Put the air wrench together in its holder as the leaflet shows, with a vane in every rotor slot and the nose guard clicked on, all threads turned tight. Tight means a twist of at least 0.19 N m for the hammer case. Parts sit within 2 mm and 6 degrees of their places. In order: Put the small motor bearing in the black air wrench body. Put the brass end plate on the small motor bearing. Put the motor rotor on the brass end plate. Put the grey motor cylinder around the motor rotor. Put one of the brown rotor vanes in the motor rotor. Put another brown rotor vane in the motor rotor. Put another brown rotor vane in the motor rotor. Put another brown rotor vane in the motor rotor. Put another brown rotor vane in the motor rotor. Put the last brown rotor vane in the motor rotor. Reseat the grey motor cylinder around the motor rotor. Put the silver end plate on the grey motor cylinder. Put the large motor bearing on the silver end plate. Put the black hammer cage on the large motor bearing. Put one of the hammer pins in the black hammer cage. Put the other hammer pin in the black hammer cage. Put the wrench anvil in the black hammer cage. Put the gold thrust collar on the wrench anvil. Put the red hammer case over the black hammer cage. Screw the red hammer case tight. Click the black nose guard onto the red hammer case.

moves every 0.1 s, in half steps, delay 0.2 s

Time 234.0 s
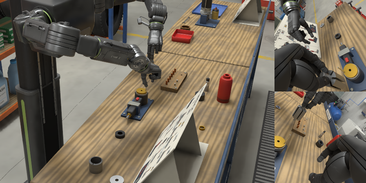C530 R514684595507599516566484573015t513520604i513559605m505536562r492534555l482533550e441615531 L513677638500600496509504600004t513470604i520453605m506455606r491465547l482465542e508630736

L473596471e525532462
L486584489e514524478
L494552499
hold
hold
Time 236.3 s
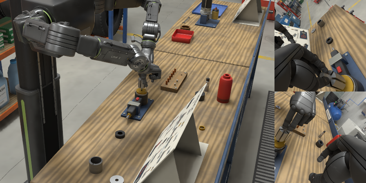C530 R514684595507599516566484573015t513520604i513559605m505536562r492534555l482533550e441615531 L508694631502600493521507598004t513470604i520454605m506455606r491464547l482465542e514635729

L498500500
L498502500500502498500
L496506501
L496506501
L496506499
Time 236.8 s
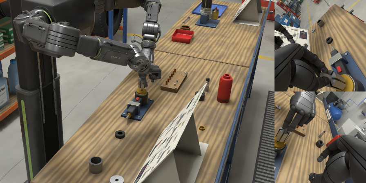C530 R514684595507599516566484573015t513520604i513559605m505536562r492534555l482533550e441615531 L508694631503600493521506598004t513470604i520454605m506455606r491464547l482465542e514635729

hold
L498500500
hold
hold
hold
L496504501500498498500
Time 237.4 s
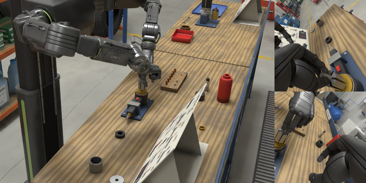C530 R514684595507599516566484573015t513520604i513559605m505536562r492534555l482533550e441615531 L508695631503600493522506597004t513471604i520454605m506455606r491464547l482465542e514636728

L496510501
L496516501
L496514499
L496510499
hold
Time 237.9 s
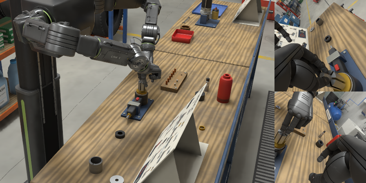C530 R514684595507599516566484573015t513520604i513559605m505536562r492534555l482533550e441615531 L508698631503600493521506598004t513471604i520454605m506455606r491464547l482465542e514637728

hold
hold
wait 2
R481508472504510503500t500493500i500507500 Lt499494498i500503499m500503498
R462518442506520503500t500487500i500512500 Lt500499500i500501500m500501500
R443528411509532506500t500484500i500515500 L498498500500498500500t500501500i500499500m500499500
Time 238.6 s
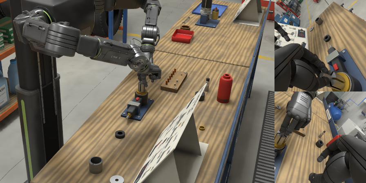C530 R514684595507599516566484573015t513520604i513559605m505536562r492534555l482533550e441615530 L508698631503600493521506598004t513471604i520454605m506455606r491464547l482465542e514637728

R434532395509538508500 L496494499t500502500i499498500m500498500
R429536388510540510500 L498474502t500502500i499498500m500498500
R429536388510540510500e386536455 L503450507500498500500t500503500i500497500m500497500
R429538388510540510500e379556460 L523438531498488502500t500506500i500493500m500491499r500501503l500501503
R429538388510540510500e375568470 L543436556493476505500t500504500m500492499
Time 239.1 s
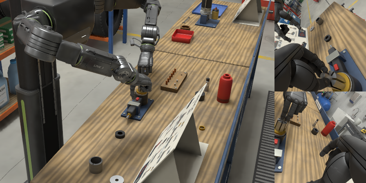C530 R503690576507598520582483555040t513504604i513575605m505536562r492534555l482533550e421618521 L508696631503600493520506598009t513473604i519451606m506452606r491464547l482465542e513636729

R427538385510540512500e376564480 L559444580491466506500t500501500m500495500r500502506l501502505
R427538387508540512500e386548492 L567452591490462508500r500500503l500501502
R427536385508540514500e401530498 L570456596490460508500r500500503l500500501
R429538386508540514500e414522505 L570462596490460510500r500500502l500500501
R431538386510540514500e423518509 L566466587492462509500
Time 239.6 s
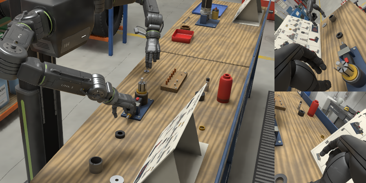C530 R488698552506596526595486527040t513503604i513575605m505536562r492534555l482533550e396629516 L518684644501599488500512599020t513477605i519445606m506444606r491465552l482467547e499631745

R431538386510540512500e431514510 L556470575492468509500r500500502
R429538386510540514500 L536478549497478506500l501500501
R432538390510538514500 Lr500500501l501500501
R443544409506532511500 L504496509500496500500l500500501
R459548434504524509500 Ll500500501
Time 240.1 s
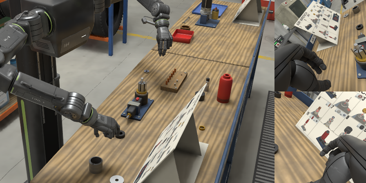C530 R473706528506595532600495498040t513503604i513575605m505536562r492534555l482533550e381633519 L530678659499598483477517596020t513477605i519444606m506444606r491466555l482467548e488631752

R476536463 Ll500500501
R489520484
hold
hold
hold
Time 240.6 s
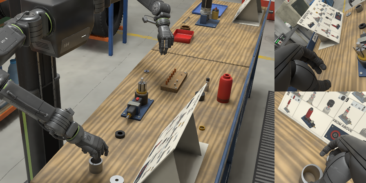C530 R467713517505594534599500485040t513503604i513575605m505536562r492534555l482533550e380634519 L530678660499598483476517596020t513477605i519444606m506444606r491466555l482467550e488631753

hold
hold
R499498504
hold
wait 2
R498500502
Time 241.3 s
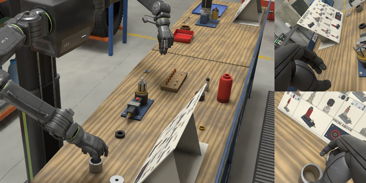C530 R467714517505594534599500485040t513503604i513575605m505536562r492534555l482533550e380634519 L530678660499598483476517596020t513477605i519444606m506444606r491466555l482467550e488631753

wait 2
R498520502
R498540502
R500550500
R500544500
R500528500
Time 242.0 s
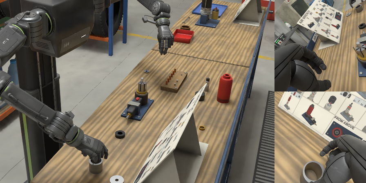C530 R467718518505594534599500485040t513503604i513575605m505536562r492534555l482533550e381635519 L530678660499598483476517596020t513477605i519444606m506444606r491466555l482467550e488631753

R498514502
hold
hold
hold
Rt500505500i500496500
Rt500507500i500493500
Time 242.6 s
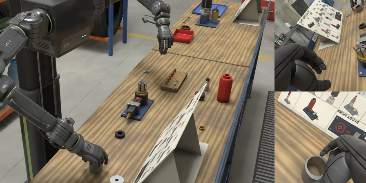C530 R467723518505594534599500485040t513503604i513575605m505536562r492534555l482533550e384637518 L530678660499598483476517596020t513477605i519444606m506444606r491466555l482467550e488631753

R498498500
Rt500505500i500494500
Rt500504500i500495500
Rt500499500i500499500
Rt500506500i500493500m500500499l500500499
Rt501513499i501487499m500500497r500500498l500500498
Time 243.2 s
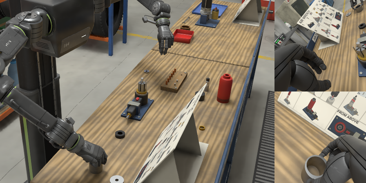C530 R467722517505594534599500485030t513510604i513568605m505537562r492534555l482533550e384637518 L530678660499598483476517596020t513477605i519444606m506444606r491466555l482467550e488631753

R499494504t501519497i502481497
R505480519498494498500m500500497r500500497l501500498
R513464541496486497500t501519496i502481496m500500497l501500498
R526454572494472497500r500500498
R536454596492462499500t502519497m500500497r500500498l500500498
R541456611492456499500r500500498l500500498
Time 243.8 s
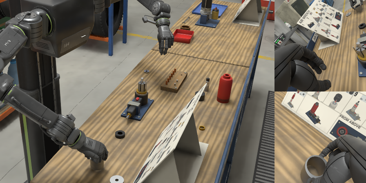C530 R469718523504595532600499491027t512512604i513566605m505537557r492533552l483533547e383636518 L530678659499598483476516596020t513477605i519444606m506444606r491466555l482467550e488631753

R542458615492456499500
R542458619494454499500m500500498r500500498l500500498e561482491
R542460619494454499500
R542458619494452499500
R542460619494452499500m500501499r499501499l500501499
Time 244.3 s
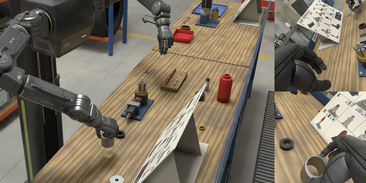C530 R477711544496596527598498520028t513512604i513566605m506537554r492533549l482533545e390634517 L530678660499598483476517596020t513477605i519444606m506444606r491466555l482467550e488631753

R542458619496454499500
R542460617498454500500e600484510
R542460617500454502500e609480517
R542460617500454502500r500501499l500501499
R542460619500454502500
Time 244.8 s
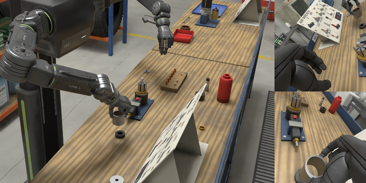C530 R486703568488597521586500552028t513512604i513566605m505538553r491534548l482534543e409630517 L530678660499598483476517596020t513477605i519444606m506444606r491466555l482467550e488631753

R540460619500454502500
R540460619502452502500e615498551 L498498500
R540460617501452504500
R542460617503454505500
R542460617503454505500
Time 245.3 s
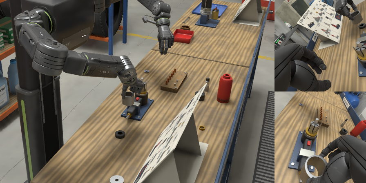C530 R495694595478597514560502580028t513512604i513566605m505538553r492535547l482535543e437627526 L530678660499598483476517596020t513477605i519444606m506444606r491466555l482467550e488631753

R540460617505454505500e603512585
R540460617505454505500e600510597
R540462617507456507500e594516608
R537470612507458507500e585520613
R527500588505466505500
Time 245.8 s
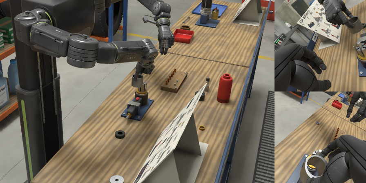C530 R504687617471595508533502594028t513512604i513566605m505538553r492535547l482535543e455629540 L530678660499598483476517596020t513477605i519444606m506444606r491466555l482467550e488631753

R516530558504478503500
R505536527
R501522508
R498506500
hold
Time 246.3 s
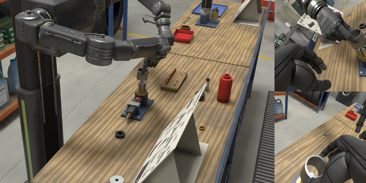C530 R509690632466594505515500599028t513512604i513566605m505538553r492535547l482535543e467635558 L530678660499598483476517596020t513477605i519444606m506444606r491466555l482467550e488630752

hold
hold
hold
hold
R495498495
hold
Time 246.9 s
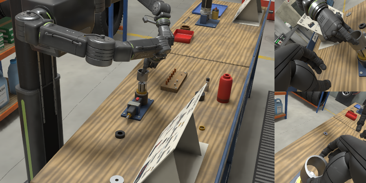C530 R509690632466594505515500599028t513512604i513566605m505538553r492535547l482535543e467636558 L530678660499598483476517596020t513477605i519444606m506444606r491466555l482467550e488630753

hold
hold
hold
R496498499499498492500
R494500499497498485500
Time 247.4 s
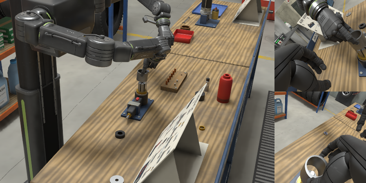C530 R509690631466594505515500599028t513512604i513566605m505538553r492535547l482535543e467636558 L530678660499598483476517596020t513477605i519444606m506444606r491466555l482467550e488630753

hold
hold
hold
R496496499500500498500
hold
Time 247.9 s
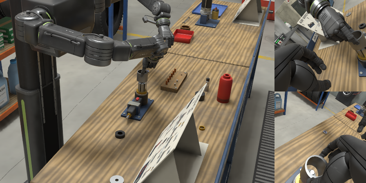C530 R508690631472596503514501599028t513512604i513566605m505538553r492535547l482535543e467634556 L530678660499598483476517596020t513477605i519444606m506444606r491466555l482467550e488630753

hold
hold
R496500499 L496498499
R496502499500500498500
R496504499
R496506497
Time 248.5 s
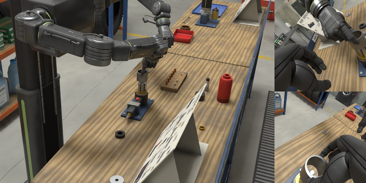C530 R508690631473596503514501599028t513512604i513566605m505538553r492535547l482535543e466634556 L530678660499598483476517596020t513477605i519444606m506444606r491466555l482467550e488630753

R496506499
R498506500
R498504500
hold
hold
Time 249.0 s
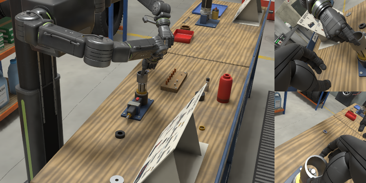C530 R508692631473596503514500599028t513512604i513566605m505538553r492535547l482535543e466635556 L530678660499598483476517596020t513477605i519444606m506444606r491466555l482467550e488630753

hold
R496502499500502498500
R496508499
R496514499
R496518499500502500500e500504502
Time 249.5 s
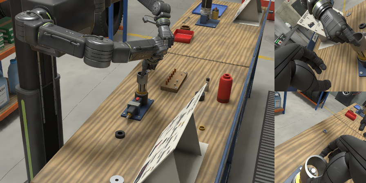C530 R508693631474596504514500599028t513512604i513566605m505538553r492535547l482535543e466636556 L530678660499598483476517596020t513477605i519444606m506444606r491466555l482467550e488630753

R496524499
R496528499
R498532500
R498534500
R496532499
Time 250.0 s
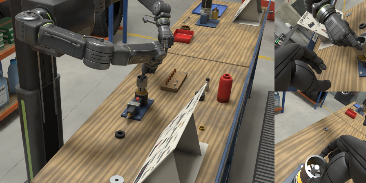C530 R508698631474596504516500599028t513512604i513566605m505538553r492535547l482535543e466637556 L530678660499598483476517596020t513477605i519444606m506444606r491466555l482467550e488630753

R496524499
R496514499
hold
hold
hold
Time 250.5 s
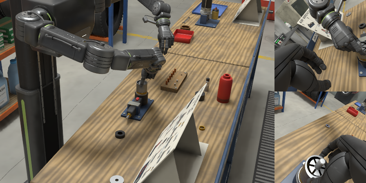C530 R508704631474596504515500599028t513512604i513566605m505538553r492535547l482535543e466642557 L530678660499598483476517596020t513477605i519444606m506444606r491466555l482467550e488630753

hold
Lt500504501i500495501m499503498
Lt500514502i499484502m498514488
Lt500525501i496474500m499520471
Lt500528498i495473497m501515463
Lt500521496i495482496m501505474
Lt500511497m501500488
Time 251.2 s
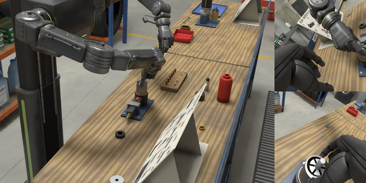C530 R508704631474596504516500599028t513512604i513566605m505538553r492535547l482535543e466642557 L530678660499598483476517596039t513495607i517423607m504462584r491466555l482467550e488630753

Li498498499m500500496
Lm500499497
hold
hold
Lm500500499
hold
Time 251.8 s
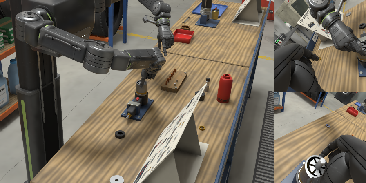C530 R508704631474596504516500599028t513512604i513566605m505538553r492535547l482535543e466642557 L530678660499598483476517596060t513510603i513412604m505463562r491466555l482467550e488630753

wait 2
Rt501513498i501487498r500501500 L510516524502510498500t500491501i500504501
Rt500503500i500497500r500501500 L523534551507520497500t500486501i500510501
R498498500t500499500i500501500r500499500 L537552580509530496500t500485501i500512501
R498494500t500499500i500501500r500499500 L544562595511536494500t500487500i500509499
R498468498t500498500i500502500 L548568604511538494500t500486500i500508499
R497440491500502498500t500498500i500502500e499458486 L550570606511540494500t500487500i500510500
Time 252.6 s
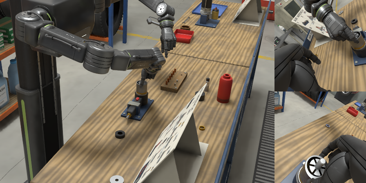C530 R508704631474596504516500599031t512510605i513568605m505538553r492535547l482535543e466642557 L535684669498599486488514598039t513496604i513425606m505463562r491466555l482467550e487630753

R501422470499512492500t500494500i500505500m500499502r500500502l500500501e486442463 L552570607511540494500t500488500i500512500
R504422444498524487500t500496500m500500505r500499503l500499503 L552570605513540494500t500491500i500512500
R506436424501534484500m500500505r500499506l501498504 L550570605513540496500t500492500i500512500
R507452414501540482500m500500505l501499504 L549568600513540496500t500499499i500504499
R508464410504542480500m500499504l500500503 L538568584513532498500t501494498i501508498m500500498r500500499l500500499
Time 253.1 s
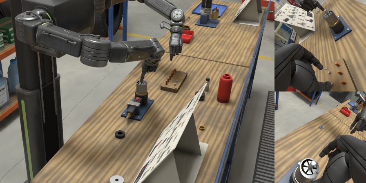C530 R509692626479598505524500597038t512505605i512573605m505537556r492534549l482534545e464633552 L546699691499600493516507598014t513478605i513440605m505463562r491466555l482467550e491632751

R508468410504542480500m500499503r500500502l500500502e433468431 L528564562511524498500t500498500i500504500m500500501r500501500l501500500
R508470410505540481500m500500502r500500502e434468439 L514546535i500502501m500500501
R508472410507540481500l500500501 L505524515t499499501m500500501l500500501
R507472414507538483500l500500501 L499508506502502498500t500497499i500504499
R506474422509536485500 Lt500499500i500501500
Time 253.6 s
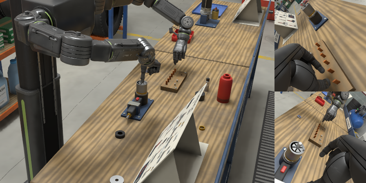C530 R513684605497599512553491584038t512504605i512573605m505537562r492533555l482533549e447624534 L553712706499600499535501594006t513474604i513447605m505463562r492467555l482467550e500636744

R504482446506524489500 L498498500
R501490472503514494500l500500501
hold
hold
hold
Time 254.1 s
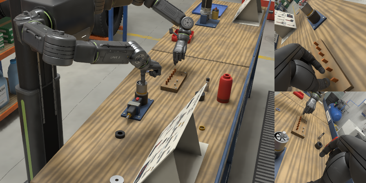C530 R514680595507598516566483574038t512504605i512573605m505537562r492534555l482533550e439622528 L553712706500600500535500594004t513473604i513449605m505463562r491467555l482467550e501636743

hold
hold
hold
L496498499
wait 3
L496518497
L496538497
L496548497e522510480
